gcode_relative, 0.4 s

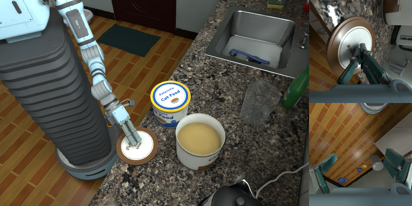R 552 -213 1126, 0 0 -100, 0 100 0, 120. L 524 320 936, 65 29 -70, 64 30 71, 0. Camera 976 303 1713, -60 15 -78, 30 95 -6

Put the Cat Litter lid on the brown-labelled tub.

T2 G91 G1 X-6.1 Y0.2 Z17.6 A1.6 B-3.5 C1.1 S0.4
